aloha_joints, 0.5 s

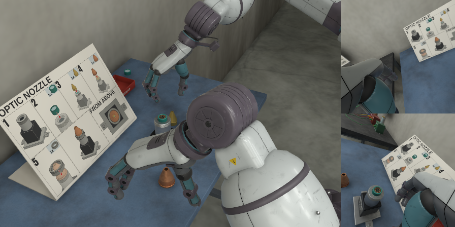R joints 144 42 -99 113 77 -59 46, 738 -19 958, 1 1 -100, 85 52 1, 60, tips 21 18 153, 33 98 154, 9 98 154. L joints 84 73 -6 114 76 -101 25, 626 496 1097, 0 0 -100, -100 0 0, 119, tips 21 14 152, 30 -130 154, 6 -130 154. Torso joints 274. Base. Camera 465 975 1674, 21 -76 -61, -97 -24 -3
[1.466, 1.273, -0.102, 1.983, 1.335, -1.768, 0.432, 1.00, 0.021, 0.014, 0.152, 0.030, -0.130, 0.154, 0.006, -0.130, 0.154, 2.515, 0.726, -1.732, 1.972, 1.342, -1.026, 0.811, 0.50, 0.021, 0.018, 0.153, 0.033, 0.098, 0.154, 0.009, 0.098, 0.154, 0.274, 0.000, 0.000, 0.000]

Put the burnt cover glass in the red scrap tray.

[1.465, 1.273, -0.100, 1.984, 1.335, -1.768, 0.433, 1.00, 0.021, 0.013, 0.152, 0.030, -0.130, 0.154, 0.006, -0.130, 0.154, 2.524, 0.571, -1.722, 1.918, 1.307, -1.046, 0.928, 0.50, 0.021, 0.018, 0.153, 0.033, 0.098, 0.154, 0.009, 0.098, 0.154, 0.274, 0.000, 0.000, 0.000]
